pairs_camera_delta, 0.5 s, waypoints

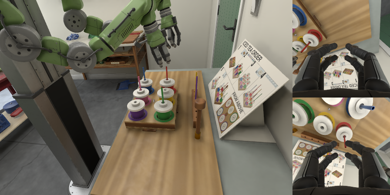R 78 -169 757, 36 74 57, -25 -52 82, 20, tips 18 -18 146, 18 18 147, -18 17 147, -18 -17 147. L 152 -295 896, 32 87 38, 62 -50 61, 20, tips 18 18 146, 18 -18 147, -18 -18 147, -18 17 147. Base. Camera 524, -12 -82 -55

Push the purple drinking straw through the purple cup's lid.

R: position x=+147 y=+45 z=-64 rotation rx=+0.0 ry=+0.3 rz=-0.3 grip=-1 thumb thumb_x=+0 thumb_y=+0 thumb_z=+0 index index_x=+0 index_y=+0 index_z=+0 middle middle_x=+0 middle_y=+0 middle_z=+0 ring ring_x=+0 ring_y=+0 ring_z=+0 | L: position x=+0 y=+0 z=+0 grip=+1 thumb thumb_x=+0 thumb_y=+0 thumb_z=+0 index index_x=+0 index_y=+0 index_z=+0 middle middle_x=+0 middle_y=+0 middle_z=+0 ring ring_x=+0 ring_y=+0 ring_z=+0 | base forward=+0 left=+0 turn_left=+0.0
